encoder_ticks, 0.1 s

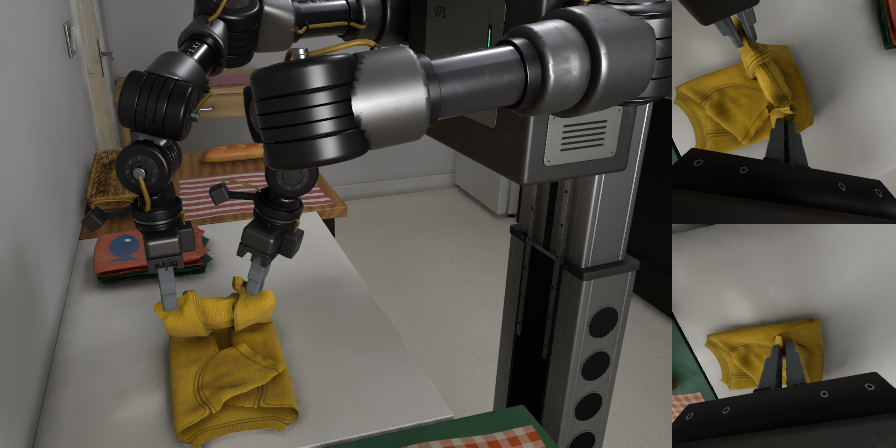R joints 93 -8 -116 59 -68 16 -21, 588 -4 113, 0 0 -100, 0 -100 0, 7. L joints 87 7 -103 110 -71 -25 154, 461 -1 113, 26 -19 -95, -60 -80 0, 3. Torso joints 800. Base. Camera 620 830 574, -30 -87 -40, -94 34 -2
3105,1957,728,2718,1273,2228,1811,7,3034,2124,876,3304,1246,1765,3800,3,800,0,0,2048

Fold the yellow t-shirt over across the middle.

3104,1956,727,2716,1273,2228,1810,6,3034,2123,875,3304,1245,1765,3802,0,800,0,0,2115
